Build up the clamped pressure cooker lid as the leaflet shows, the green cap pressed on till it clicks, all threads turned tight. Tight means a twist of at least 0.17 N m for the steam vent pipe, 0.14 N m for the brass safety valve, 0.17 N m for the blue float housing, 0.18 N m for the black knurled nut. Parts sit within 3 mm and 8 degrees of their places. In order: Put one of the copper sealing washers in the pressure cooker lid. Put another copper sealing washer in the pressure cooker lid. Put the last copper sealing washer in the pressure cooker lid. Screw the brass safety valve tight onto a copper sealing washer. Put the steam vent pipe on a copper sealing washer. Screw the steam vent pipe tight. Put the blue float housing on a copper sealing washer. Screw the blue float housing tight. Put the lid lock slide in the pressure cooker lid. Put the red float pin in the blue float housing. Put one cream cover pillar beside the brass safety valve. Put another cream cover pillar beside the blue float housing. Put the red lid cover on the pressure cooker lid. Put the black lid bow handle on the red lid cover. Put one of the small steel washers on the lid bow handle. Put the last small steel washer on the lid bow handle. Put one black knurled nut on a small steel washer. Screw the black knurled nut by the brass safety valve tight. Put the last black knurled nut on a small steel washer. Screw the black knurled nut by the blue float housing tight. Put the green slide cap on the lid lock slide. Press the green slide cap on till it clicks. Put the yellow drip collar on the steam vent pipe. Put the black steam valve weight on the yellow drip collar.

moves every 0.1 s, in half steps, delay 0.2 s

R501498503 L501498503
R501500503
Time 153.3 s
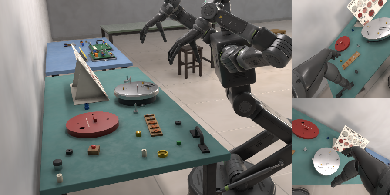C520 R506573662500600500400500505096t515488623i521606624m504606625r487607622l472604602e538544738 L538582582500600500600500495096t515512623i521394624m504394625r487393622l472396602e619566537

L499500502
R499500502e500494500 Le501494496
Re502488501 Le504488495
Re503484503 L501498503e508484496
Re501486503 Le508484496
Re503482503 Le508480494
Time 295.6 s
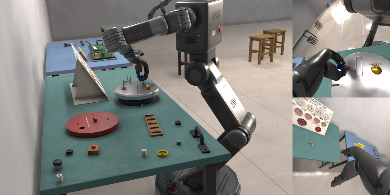C520 R517564797500600500401500513096t515488623i521606624m504606625r487607622l472604602e612546804 L488629680500600500432500427017t515469624i524438625m506438625r490457556l478458551e464559591

L498508500
L498510500
hold
hold
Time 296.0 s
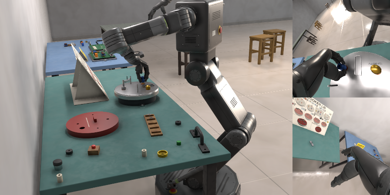C520 R517564797500600500401500513096t515488623i521606624m504606625r487607622l472604602e612546804 L489630680500600500432500427016t515470624i524439625m506438625r490457556l478458551e464560591

hold
L500500498
L500494498
L500494498
L500496498
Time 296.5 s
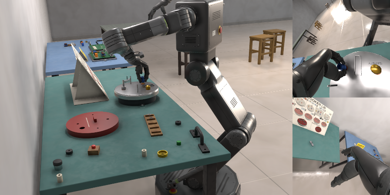C520 R517564797500600500401500513096t515488623i521606624m504606625r487607622l472604602e612546804 L489631680500600500432500427016t515470624i524439625m506439625r490457556l478458551e464560591

L500500496t499489497m500504498
L500504498
L500508498
hold
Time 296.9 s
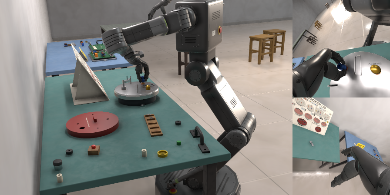C520 R517564797500600500401500513096t515488623i521606624m504606625r487607622l472604602e612546804 L489630680500600500432500427017t515470624i524438625m506438625r490457556l478458551e464560591

L500506498
hold
hold
L498500498
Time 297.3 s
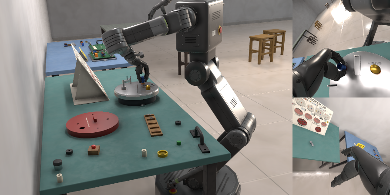C520 R517564797500600500401500513096t515488623i521606624m504606625r487607622l472604602e612546804 L489631680500600500432500427016t514470624i524439625m506438625r490457556l478458551e464560591

L498494500
L498494502t502489497
L499496506
L500500504
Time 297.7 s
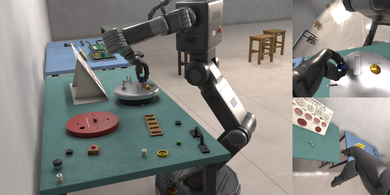C520 R517564797500600500401500513096t515488623i521606624m504606625r487607622l472604602e612546804 L489630680500600500432500427017t514469624i524438625m506438625r490457556l478458551e464560591

L500504502
L500508498
L500508498
R500498498
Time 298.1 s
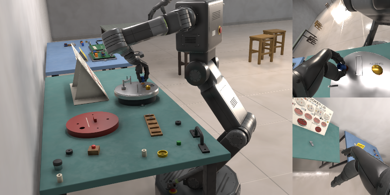C520 R517564797500600500401500513096t515488623i521606624m504606625r487607622l472604602e612546804 L489631681500600500432500427017t515469624i524438625m506438625r490457556l478458551e464560592

hold
hold
L500498498
L500492496
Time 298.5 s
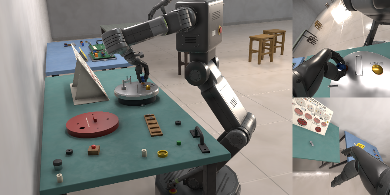C520 R517564797500600500401500513096t515488623i521606624m504606625r487607622l472604602e612546804 L488631681500600500432500427016t515469624i524438625m506438625r490457556l478458551e464560592

L499494494
L497496492
L499502494
L500504496
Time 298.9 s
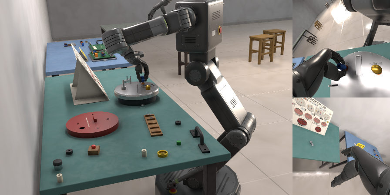C520 R517564797500600500401500513096t515488623i521606624m504606625r487607622l472604602e612546804 L488630681500600500432500427016t515469624i524438625m506438625r490457556l478458551e464560592

L500508498
L500506498
L500506498
hold
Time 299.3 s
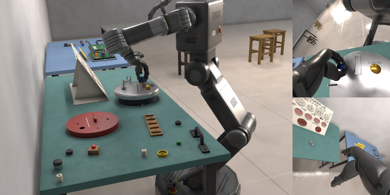C520 R517564797500600500401500513096t515488623i521606624m504606625r487607622l472604602e612546804 L488631680500600500432500427016t515469624i524438625m506438625r490457556l478458551e464560591

hold
L500498498
L500494498
L500494502
L503496506
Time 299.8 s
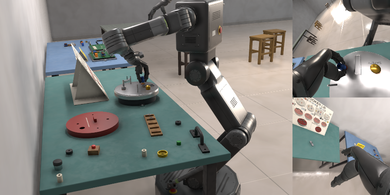C520 R517564797500600500401500513096t515488623i521606624m504606625r487607622l472604602e612546804 L488631680500600500432500427016t515469624i524438625m506438625r490457556l478458551e464560591

L502500504
L502504500
L500506498
L500506500
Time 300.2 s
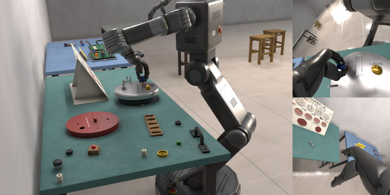C520 R517564797500600500401500513096t515488623i521606624m504606625r487607622l472604602e612546804 L489630681500600500432500427017t515469624i524438625m506438625r490457556l478458551e464560592

L500504500
hold
hold
hold
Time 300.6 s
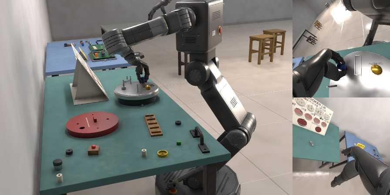C520 R517564797500600500401500513096t515488623i521606624m504606625r487607622l472604602e612546804 L489632681500600500432500427017t516469624i524438625m506438625r490457556l478458551e464561592

L500500500t500487496i498507498m500505498
L500502500500506500500i498508498m500506498
L500502500500532500500t500486496e487498526
L498500500500562500500
L498498500500580500500
L498496502502584500500
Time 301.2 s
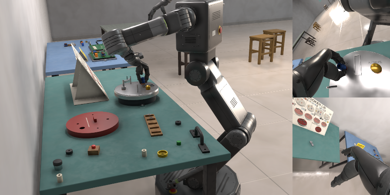C520 R517564797500600500401500513096t515488623i521606624m504606625r487607622l472604602e612546804 L489632681500600500426500432016t515469624i524438625m506438625r490457556l478458551e463561594

L500496500500586500500e478504577
L500496500500584500500
L500496500500584500500
L500496500500586500500e487496582
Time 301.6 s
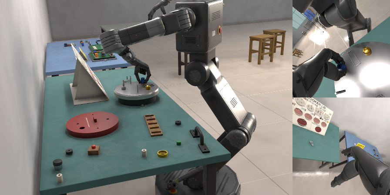C520 R517564797500600500401500513096t515488623i521606624m504606625r487607622l472604602e612547804 L489632681500600500402500482016t516469624i524438626m506438625r490457556l478458551e458562607

L500496500500586500500
L500496500498580500500
L500496500498552500500
L500496498
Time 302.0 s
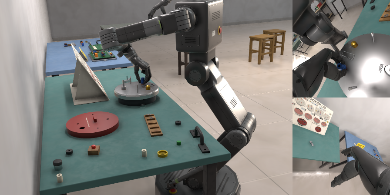C520 R517564797500600500401500513096t515488623i521606624m504606625r487607622l472604602e612547804 L489632681500600501408500540016t516469624i524438626m506438625r490457556l478458551e456562622

Lt498487496
hold
hold
L500490500t500493498i499504499m500503499
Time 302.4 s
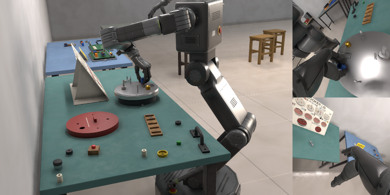C520 R517564798500600500401500513096t515488623i521606624m504606625r487607622l472604602e612547804 L489632681501600500420501560016t516469624i524438626m506438625r490457556l478458551e456562628

L500486500t501500500i500499500m500501500
L500486498t500501500m500499500
L500492498502496500500t500502500i500499500
L500498498500472500500i500499499m500498499e499494476
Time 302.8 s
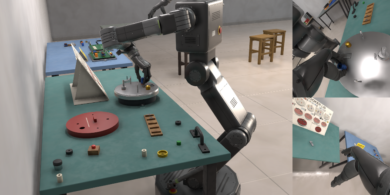C520 R517564797500600500401500513096t515488623i521606624m504606625r487607622l472604602e612547804 L489632681500600499420501560018t515470624i524436626m506437626r490457556l478458551e456562628

L500500498500444500500t500502499i500498499m500498499
L498498496500428500500t500505500i499494500m500494500r500501504l500501503
L499500492500430500500t500502500i499497500m500498500r500502504l500502504
L499500474500454500500i500499500r500501504l500501503
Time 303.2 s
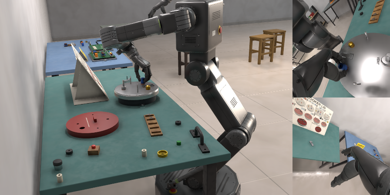C520 R517564798500600500401500513096t515488623i521606624m504606625r487607622l472604602e612546804 L489631681500600500410500544023t515472624i524434625m506435625r490457556l478458551e456561624

L500502460i500502500r500500503l501501505
L512500479r500500504l501501504e502492478
L528500513m501500500r500500503l501501503
L521498544r500500502l500500502
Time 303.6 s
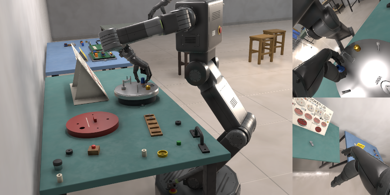C520 R517564797500600500401500513096t515488623i521606624m504606625r487607622l472604602e612546804 L488631677500600499401500511027t515474624i523431626m506432625r490459561l478460555e457562611

L504498556r500500502l500500501
L483498546t494495500
L470498519t495493499r500501501
L466498482t499498500r500501501
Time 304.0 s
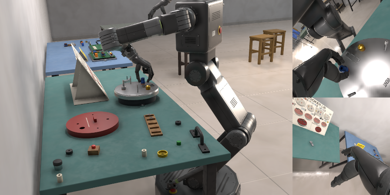C520 R517564797500600500401500513096t515488623i521606624m504606625r487607622l472604602e612547804 L491631683500600500401500511031t518478625i523432626m507433625r490459564l478461559e456562617

L475500454
L495500438t501501500i501504499e506488447
L514500446i501509498
L528498477i500505499m500506498
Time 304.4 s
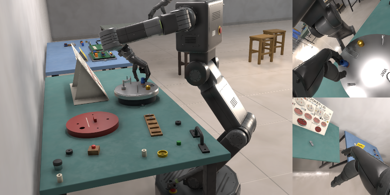C520 R517564798500600500401500513096t515488623i521606624m504606625r487607622l472604602e612547805 L486631683501600500401501512030t514473624i523425627m507432625r490460566l478461559e457562616

L536500514i500501500
L523498546i500499500m500501500
L504498556
L483498546t494495499
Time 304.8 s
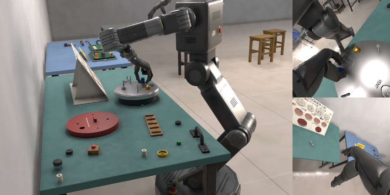C520 R517564797500600500401500513096t515488623i521606624m504606625r487607622l472604602e612546804 L491631677500600500401500512026t516474624i524434625m506433625r490460566l479461559e457562612

L470498519t496494499
L466498482t499498500e500490482
L475500453e501484458
L493500438t501501500e506490445
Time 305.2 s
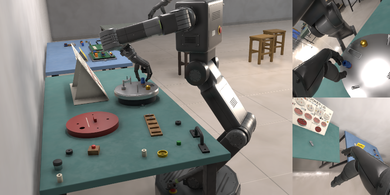C520 R517564798500600500401500513096t515488623i521606624m504606625r487607622l472604602e612546804 L488631686500600499401500512026t514474624i524433625m507433625r490460566l479461559e456563620

L512500446i499509499e507496453
L527500475
L536500512i500501500
L525498546i500499500
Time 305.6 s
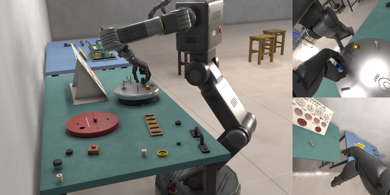C520 R517564797500600500401500513096t515488623i521606624m504606625r487607622l472604602e612547805 L487631677500600500401500512028t515474624i524432625m506430626r490460566l479461559e457561611

L506498558
L483498546t494495499
L468498518t496494499
L464498482t499498500
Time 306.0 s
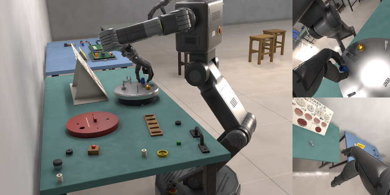C520 R517564797500600500401500513096t515488623i521606624m504606625r487607622l472604602e612547804 L491631683500600500401500512031t518478625i524433625m507433625r490460566l479461559e456563617

L475498454e503488457
L495500438t501501500e506488447
L514500444i500510499e507490453
L527500475
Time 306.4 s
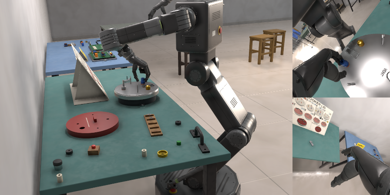C520 R517564798500600500401500513096t515488623i521606624m504606625r487607622l472604602e612547805 L486631683501600500401501512029t514473624i524425626m506433625r490460566l479461559e457562616

L536498514i500501500m500503499
L523498548i500499500
L506500558
L483500546t494495500i500499500m500499500
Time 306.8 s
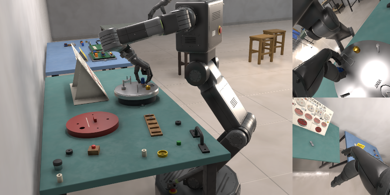C520 R517564797500600500401500513096t515488623i521606624m504606625r487607622l472604602e612546804 L491631677500600500401500512026t515474624i524434625m507433625r490460566l479461559e457562612

L468498518t496494499
L466498480t499498500
L473498457t501500500e502486462
L483500458
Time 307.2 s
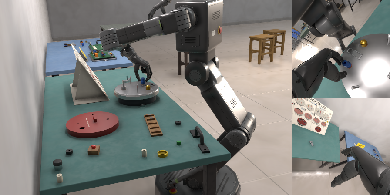C520 R517564798500600500401500513096t515488623i521606624m504606625r487607622l472604602e612546804 L488631686500600499401500512026t514474624i524433625m507432625r490460566l479461559e456563620

Li500509498m500501500
Li499510498m500507499
Li499509498m500510498
Lm500511497
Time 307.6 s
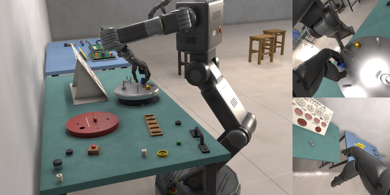C520 R518564797500600500401500513096t515488623i521606624m504606625r487607622l472604602e612547805 L486631680501600500401501512032t515473624i525428626m506425627r490460566l479461559e457562614

Li499509499m501512497
L497500488m501514496
L509500469i498509498m500515496
L521500470m500515495
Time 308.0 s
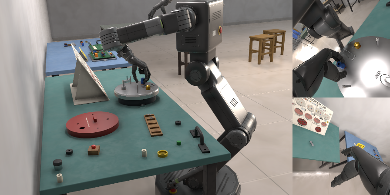C520 R518564797500600500401500513096t515488623i521606624m504606625r487607622l472604602e612546805 L486631680501600500401501512031t515473624i525431626m506426627r490460566l479461559e457562614

L532498494i500498500m499513495
L530498531i501494501
L516498555m500498501
L494498555i500497501m500492503
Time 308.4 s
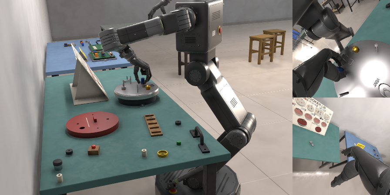C520 R517564797500600500401500513096t515488623i521606624m504606625r487607622l472604602e612546805 L490631677500600500401500512019t515473624i523439624m506440622r490460566l479461559e457562611

L476498535t495494499m500492503e495496531
L466500498m500495502
L468500463t500499500
L486500443m500499500
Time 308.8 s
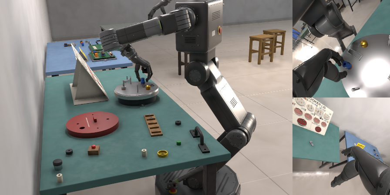C520 R517564798500600500401500513096t515488623i521606624m504606625r487607622l472604602e612546804 L489631686500600499401500512025t515474624i524433625m506435624r490460566l479461559e456563620

L505500437i501508499
L521500457i500509498
L534498494i500502499m501505498
L532498533i500499500m500501500
